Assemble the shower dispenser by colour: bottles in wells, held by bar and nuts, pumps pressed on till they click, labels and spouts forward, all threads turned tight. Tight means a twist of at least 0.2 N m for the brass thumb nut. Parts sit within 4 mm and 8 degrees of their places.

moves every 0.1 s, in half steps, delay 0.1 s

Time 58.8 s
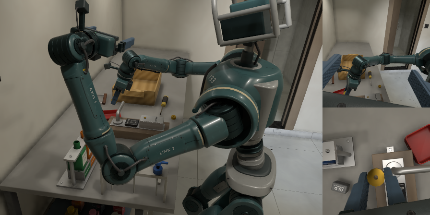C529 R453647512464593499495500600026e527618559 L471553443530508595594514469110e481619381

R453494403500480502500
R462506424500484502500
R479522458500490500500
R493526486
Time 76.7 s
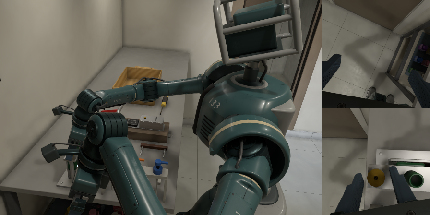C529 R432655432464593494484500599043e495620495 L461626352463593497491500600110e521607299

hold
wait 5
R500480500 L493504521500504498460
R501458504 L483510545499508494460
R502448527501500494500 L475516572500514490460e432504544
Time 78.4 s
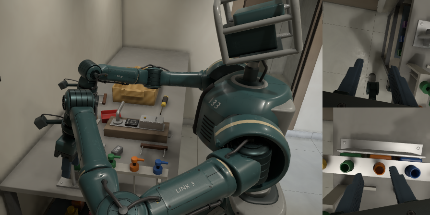C529 R436644468484599497480500598043e500613516 L445636396483599503521500598042e486604333

R512500601504496482500e521476544 L465520599496522489500
R512502599504496482500e518476537 L465522597496520489500
R510506591504498484500e514484528 L465522597496520489500
R506520555502498490500 L466524593496520489500
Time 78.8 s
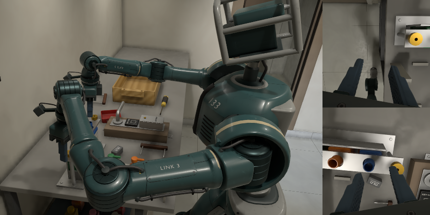C529 R438644489497600499477500597043e504609525 L438640417494600502536501593042e479603357

R503528523 L468526585496518491500
R501522506 L479532555497512495500
L491536522
R500500498 L497524503
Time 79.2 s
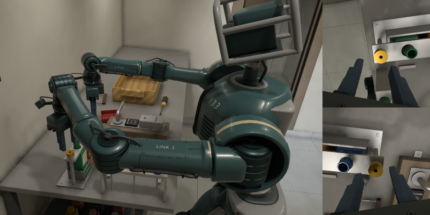C529 R438649495500600500476500597043e505610526 L432646432500600499546501589042e478603375

L498508500502500500500
hold
hold
R500516498500510498500 L499514504500488500500
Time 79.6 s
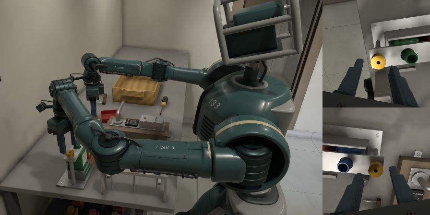C529 R439648495500600500476500597043e505610526 L432648432500600500546500589042e478604374

R502532499500516498500 L499528506500478498500
R502538499500512500500 L501534506500482498500
R500530500 L501530502
R500518500 L502518500
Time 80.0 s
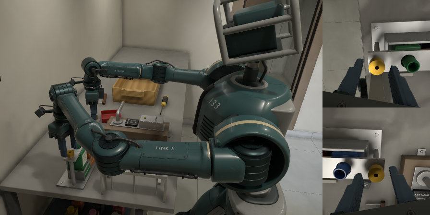C529 R439654494500600500484500599043e506613526 L432653433501600500537500593042e479606375

hold
hold
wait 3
R502498500
hold
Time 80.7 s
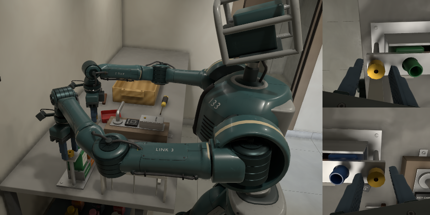C529 R439656494500600500484500599043e506614526 L432655433501600500536500593042e479607375

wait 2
R500500500500500500460 L500500500500500500460
R500500500500500500460 L500500500500500500460
R500500500500500500460 L500500500500500500460
R500500500500500498467
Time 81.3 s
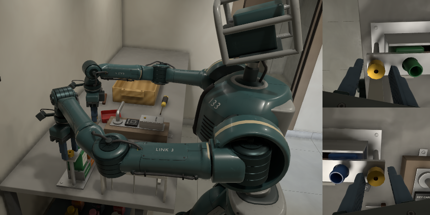C529 R439656494500600500484500599029e506614526 L432655433501600500536500593042e479607375

L500500500500500500460
R500500500500500500500
hold
hold
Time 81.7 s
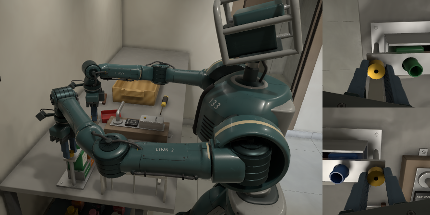C529 R439656494501600500484500599026e506613526 L432655433501600500536500593026e479607375

R500500500500518500500 L500500500500524500500
R500500500500548500500 L500502500500564500500
R500500500500568500500 L500502500500594500500
R500500500500574500500 L500502500500602500500
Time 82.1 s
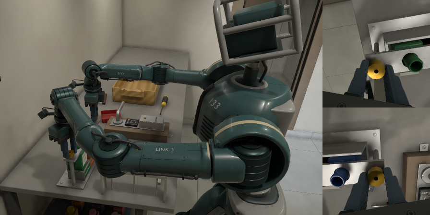C529 R439656494501600500507500600026e506614526 L432655433500600500563500577026e479607375

R500500500500576500500 L500502500500604500500
R500500500500578500500 L500502500500604500500
R500500502500578500500 L500502500500606500500
R500500502500576500500 L500502500500604500500
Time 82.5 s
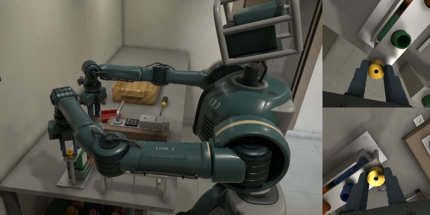C529 R439656494501600500554500584026e506615525 L432655433500600500598500521026e479606375

R500500502500576500500 L500502500500604500500
R500500502500578500500 L500502500500606498500
R501500502500578500500 L500502500499606498500
R501500502500576500500 L500502500498604500500
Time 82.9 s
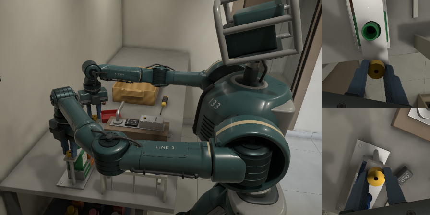C529 R439656494500600499594500535026e506617525 L432655433501600501578500438026e479605375

R501500502500576500500 L500502500500604500500
R501500502500576500500 L500502500500604500500
R501500502500576500500e500496502 L500502500498602500500
R501500502500576500500 L500502500498604500500
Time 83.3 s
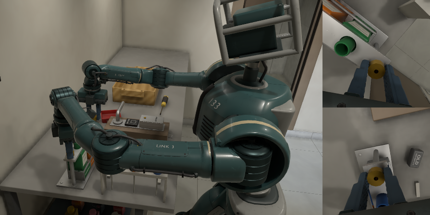C529 R439656494500600499598500479026e506618524 L432656433501600500513500401026e478604375

R501500502500576500500 L500502500500606500500
R503500503500576500500 L500502500500606500500
R503500503500560500500 L500502500498580500500
R503500503500530498500 L500502500500540500500
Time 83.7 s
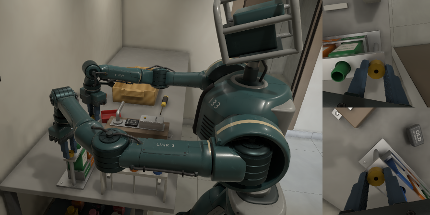C529 R438656494499600499576500435026e506618524 L432656433501600500447501415026e478603375

hold
hold
R504500501500500498510 L500502500500500500510
hold
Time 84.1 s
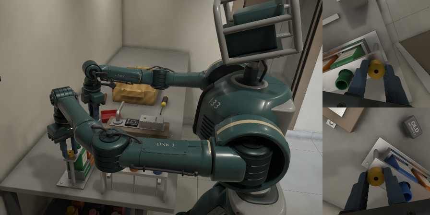C529 R438656494499600499566500425026e506619524 L432656433501600500433501426026e478603375

L500500500
hold
R500500500500492500500 L498498500500490500500
R500500500502454500500 L500500500500454500500
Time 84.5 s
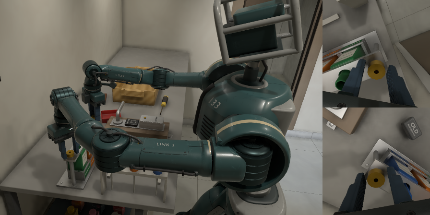C529 R439656494500600499567499425036e506619524 L432656433501600500433501426036e478603375

R500500500502412500500 L500500500500414500500e499510504
R500500500500394500500 L500500500500394500500
R500500500500390500500 L500500500500390500500
R498498501500390502500 L500500500498390500500
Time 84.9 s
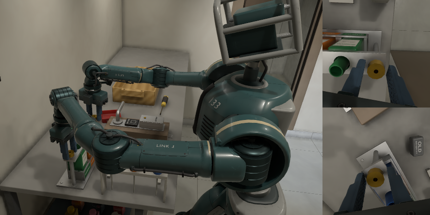C529 R439656494500600500595500470036e506617525 L432656433501600500480500402036e479604375

R500500500500390502500 L500500500500388500500
R500500500501390502500 L500500502500390500500
R500500500501388502500 L500500500500390500500
R500500500502390500500 L500500500500390500500
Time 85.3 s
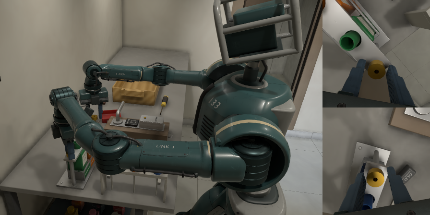C529 R439656494498600500581502558036e507614527 L432656433502600500567499425036e479605375

R500500500502390500500 L500500500500390500500
R498500500500390500500 L500500500500390500500
R500500500500390500500 L502500500500390500500
R500500500501390502500 L500500500500390500500
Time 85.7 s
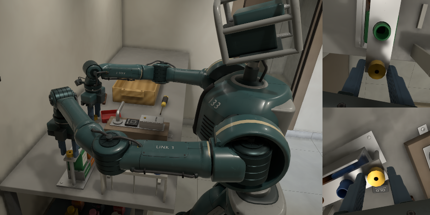C529 R439656494499600499523501597036e507613527 L432656433501600501599499488036e479605375

R500500500501390502500 L500500500500390500500
R500500500500390500500 L500500500500390500500
R500500500500390500500 L500500500500390500500
R500498500500390500500 L500500500498390500500
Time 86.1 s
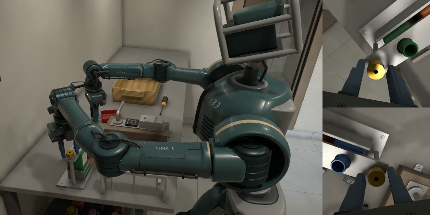C529 R439656494499600499444500583036e507611528 L432656434501600501577498564036e479606375

R500498500502390500500 L500500500498390500500
R500500500501388502500 L500500500500388500500e502514500
R500502498500390502500 L500500500500390500500
R500500500500390500500 L500502500500390500500
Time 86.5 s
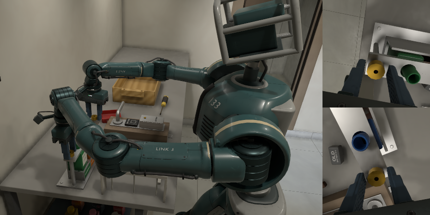C529 R439656494499600498401499516036e507610528 L432656434501600501505499600036e479608375

R500500500502390500500 L500500502500390500500
R500500500502390500500 L500500500498390500500
R500500500502390500500 L500500500498390500500
R500500500500390500500 L500500500500388500500
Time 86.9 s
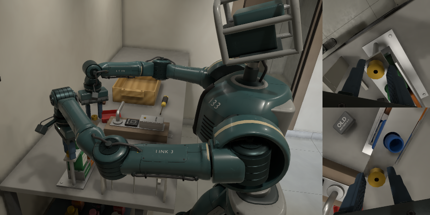C529 R439656494500600499428499431036e507608528 L432656433501600500423500564036e479609376

R500500500500388500500 L500500500500388500500
R500500500500388502500 L500500498500388500500
R500500500501398502500 L502502500500398500500
R500500500502436500500 L500500500500436500500
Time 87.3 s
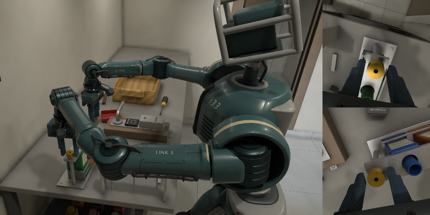C529 R439656494500600499501499400036e507607528 L432656433501600500401501487036e479611376

R500500500500476500500
hold
L500500500498500500500
hold
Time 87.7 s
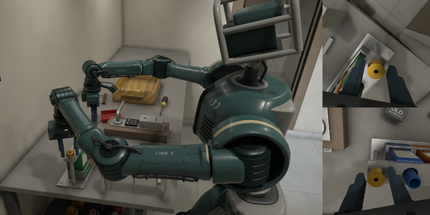C529 R439656494500600499521499402036e507607528 L432656434501600500405501469036e479611377

L500500500500500500500
R500500500500500500465 L500500500500500500465
hold
hold
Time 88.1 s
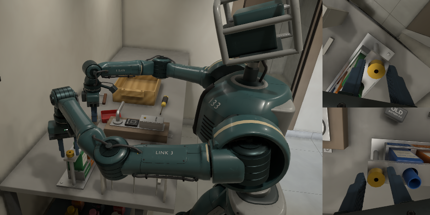C529 R439656494500600499521499402035e507607528 L432656434501600500405501469033e479611377

hold
R500500500500508500500 L500500500502508500500
R500500500500546500500 L500500500502546500500
R500500500500588498500 L500500500500586500500
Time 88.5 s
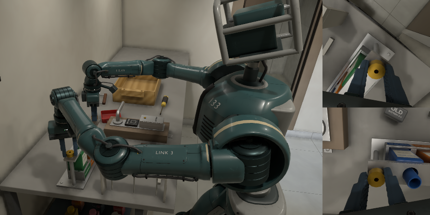C529 R439656494500600499519499402026e507607528 L432656434501600500404501471026e479611377

R500500500500606498500 L500500500500606498500
R500500500500608500500 L500500500500608498500
R500500500498612500500 L500500500500610498500
R500500500499610498500 L500500500500610498500
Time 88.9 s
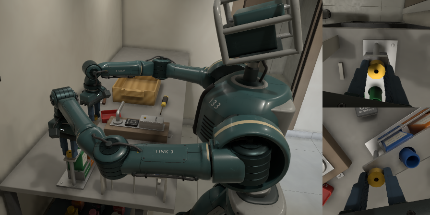C529 R439656494500600499449499414026e506608528 L432656434501600500409501541026e479609376

R500500500499610498500 L500500500500610500500
R500500500498610500500 L498500500500610500500
R500500500500610500500 L498500500500610498500
R502500500500610498500 L498500500500610500500
